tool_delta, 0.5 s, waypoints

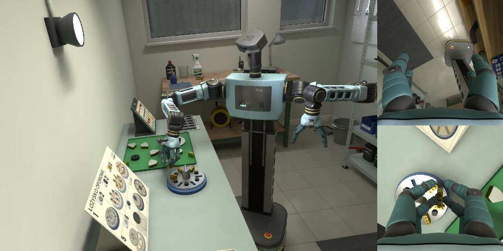R -153 665 1110, -25 94 -22, -69 -1 72, 15, tips 19 -16 131, 19 15 131, -19 11 129, -19 -12 129. L 497 575 1058, 0 100 0, -91 0 42, 112, tips 19 66 131, 19 -66 131, -19 -66 131, -19 66 131. Base. Camera 783, -3 40 92, 100 8 0

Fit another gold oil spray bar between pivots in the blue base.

R511416527512503469501t500500500i500500500m500487494r500513494 L500500500500500500500
